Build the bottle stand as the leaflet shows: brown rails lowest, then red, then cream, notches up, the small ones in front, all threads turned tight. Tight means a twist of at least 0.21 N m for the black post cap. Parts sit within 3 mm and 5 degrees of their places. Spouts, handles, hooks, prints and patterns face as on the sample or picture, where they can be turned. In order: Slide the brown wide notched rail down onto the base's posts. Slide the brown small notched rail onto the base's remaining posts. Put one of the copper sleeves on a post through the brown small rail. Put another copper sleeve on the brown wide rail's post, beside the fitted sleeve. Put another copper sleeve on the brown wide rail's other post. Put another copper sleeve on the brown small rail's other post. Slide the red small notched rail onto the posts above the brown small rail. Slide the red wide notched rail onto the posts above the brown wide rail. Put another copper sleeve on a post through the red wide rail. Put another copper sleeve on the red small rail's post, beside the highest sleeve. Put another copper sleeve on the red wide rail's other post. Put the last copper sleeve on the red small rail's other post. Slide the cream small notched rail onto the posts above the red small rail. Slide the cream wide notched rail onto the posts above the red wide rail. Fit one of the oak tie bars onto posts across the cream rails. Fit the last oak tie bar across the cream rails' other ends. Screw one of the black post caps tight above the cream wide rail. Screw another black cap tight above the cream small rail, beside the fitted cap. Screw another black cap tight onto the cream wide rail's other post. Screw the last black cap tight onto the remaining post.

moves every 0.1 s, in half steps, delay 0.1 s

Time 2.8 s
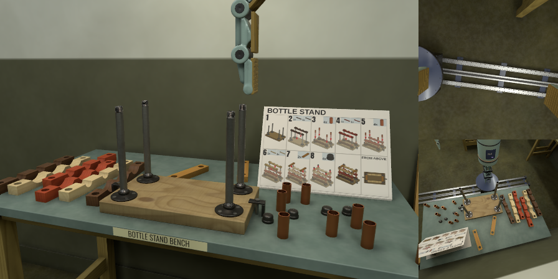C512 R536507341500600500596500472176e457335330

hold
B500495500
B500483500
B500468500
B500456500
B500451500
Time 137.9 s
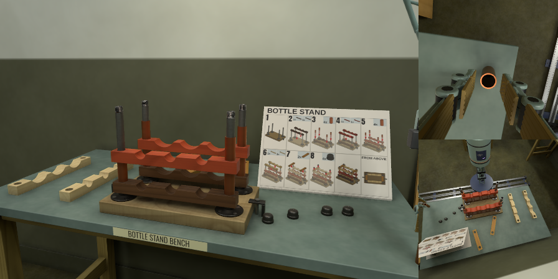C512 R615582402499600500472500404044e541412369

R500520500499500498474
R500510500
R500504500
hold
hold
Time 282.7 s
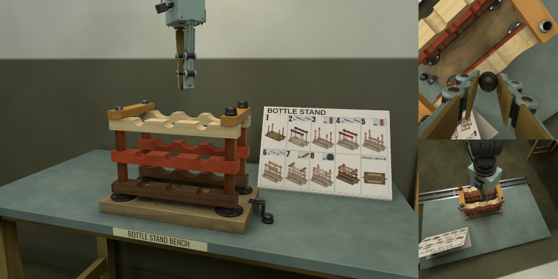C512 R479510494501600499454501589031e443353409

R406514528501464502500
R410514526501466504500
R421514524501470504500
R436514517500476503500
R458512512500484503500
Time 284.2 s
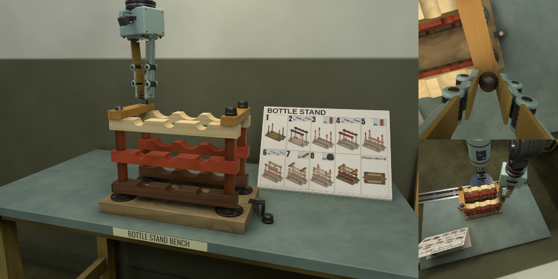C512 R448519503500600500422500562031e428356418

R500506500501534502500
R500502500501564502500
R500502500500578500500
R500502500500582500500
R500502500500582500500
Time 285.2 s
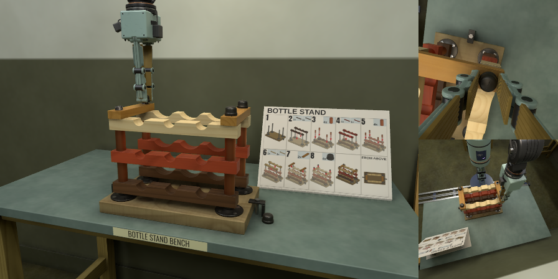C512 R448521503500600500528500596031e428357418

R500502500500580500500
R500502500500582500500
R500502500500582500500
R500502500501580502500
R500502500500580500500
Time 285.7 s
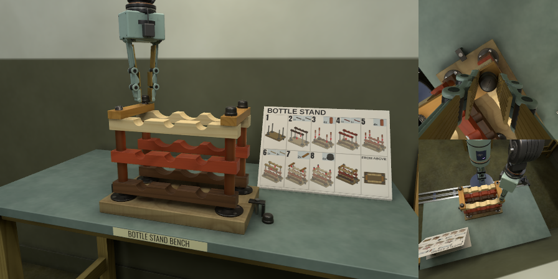C512 R448521503500600500587500549031e428357418

R500502500500582500500
R500502500500582500500
R500502500500580500500
R500502500500580500500
R500502500500580500500
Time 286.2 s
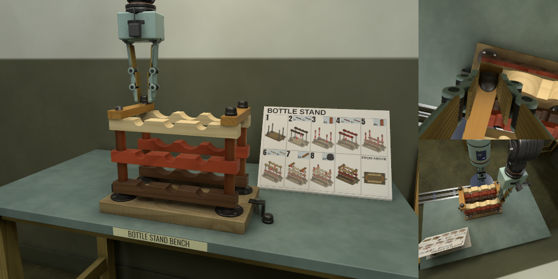C512 R448521503500600500597500474031e428356418

R500502500501580502500
R500502500500580500500
R500502500498580501500
R500502500501580502500
R500502500501582502500
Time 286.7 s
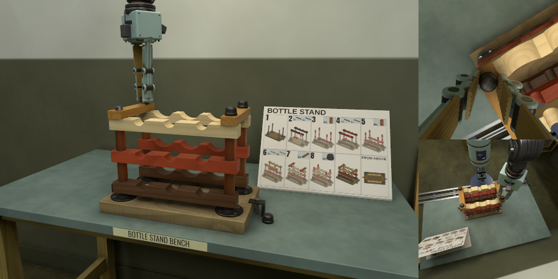C512 R448521503500600500552500414031e428357418

R500500500500582500500
R500500500498580501500
R500500500500580500500
R500500500500580500500
R500500500500580500500
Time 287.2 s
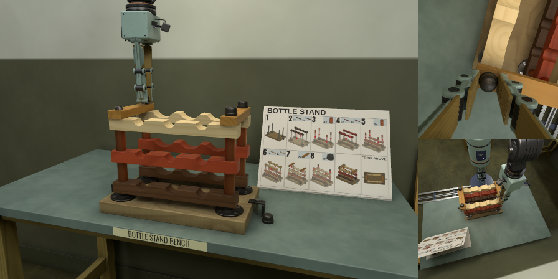C512 R448521503500600500477500403031e428356418

R500500500498580501500
R500500500500582500500
R500500500500582500500
R500500500501580502500
R500500500500580500500
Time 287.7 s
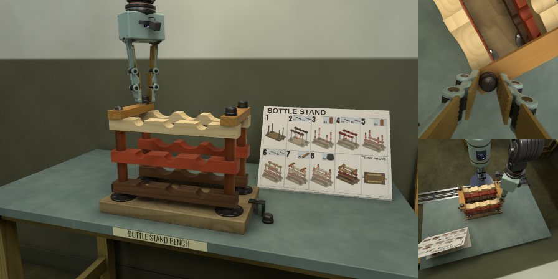C512 R448521503500600500415500447031e428357419

R500500500500580500500
R500500500498558501500
R500500500500526500500
hold
hold
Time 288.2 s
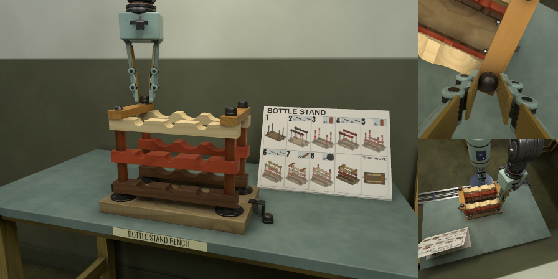C512 R448521503500600500400500501031e428357419

R500500500500500500510
R500500500500500500508
hold
hold
hold
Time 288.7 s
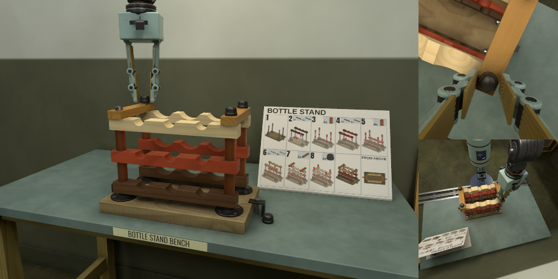C512 R448521503500600500400500501039e428357419

R500500500500478500500
R500500500500446500500
R500500500500426500500
R500500500500418500500
R500500500500418500500
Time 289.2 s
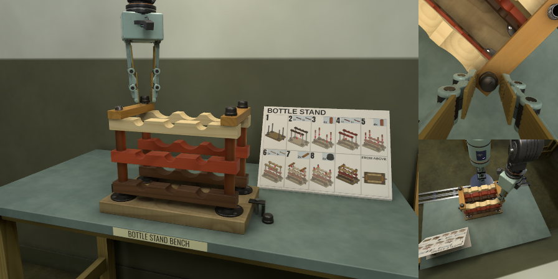C512 R448521503500600500408500460039e428357419

R500500500500420500500
R500500500500420500500
R500500500500418500500
R500500500500420500500
R500500500500420500500
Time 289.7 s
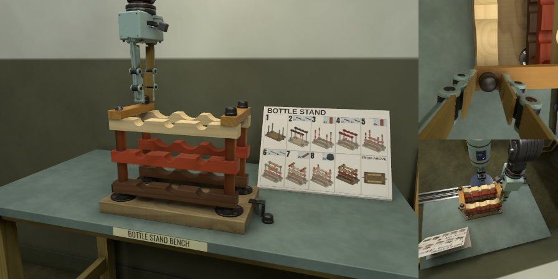C512 R448521503500600500463500407039e428357419

R500500500500420500500
R500500500500420500500
R500500500500418500500
R500500500500418500500
R500500500500420500500
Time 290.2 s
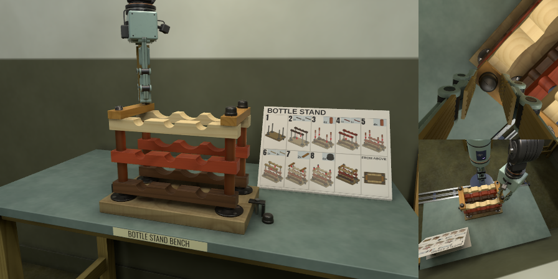C512 R448521503500600500538500408039e428357418

R500500500500420500500
R500500500500420500500
R500500500500420500500
R500500500500420500500
R500500500500420500500
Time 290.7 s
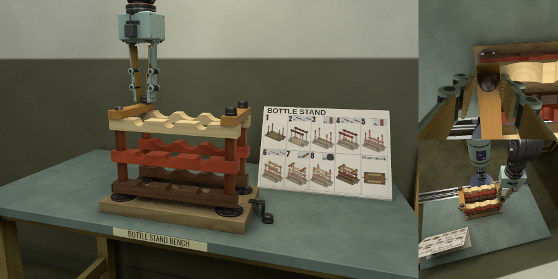C512 R448521503500600500592500460039e428357418

R500500500500420500500
R500500500500418500500
R500500500500418500500
R500500500500420500500
R500500500500420500500
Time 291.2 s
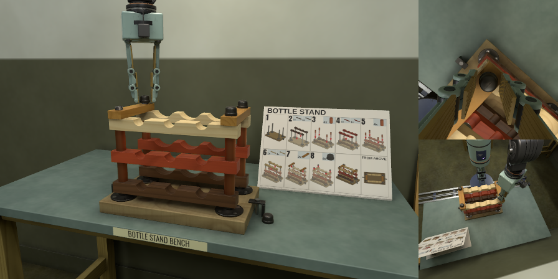C512 R448521503500600500593500536039e428357418

R500500500500420500500
R500500500500420500500
R500500500500420500500
R500500500500420500500
R500500500502418499500
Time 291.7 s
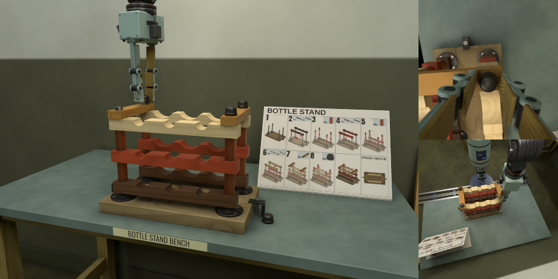C512 R448521503499600500542500591039e428357419

R500500500502418499500
R500498500500420500500
R500500500500420500500
R500500500500420500500
R500500500500420500500
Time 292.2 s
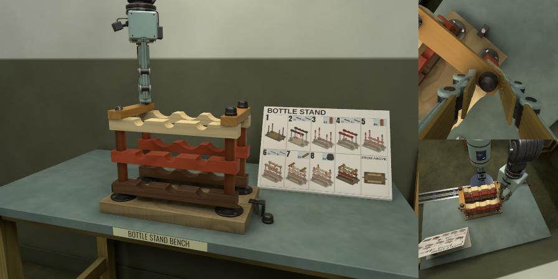C512 R448521503500600500459500591039e428357418

R500500500500420500500
R500500500500420500500
R500498500500422500481
R500500500500448500500
hold
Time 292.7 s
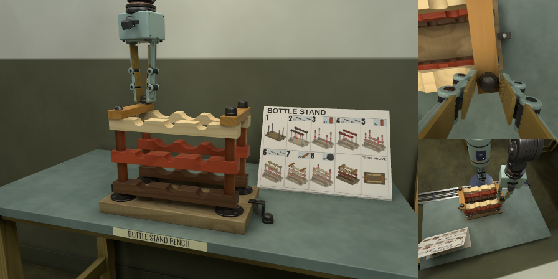C512 R448521503500600500412500547039e428357418

R500500500500502500500
R500500500500512500500
R500500500500536500500
R500500500500564500500
R500500500500578500500
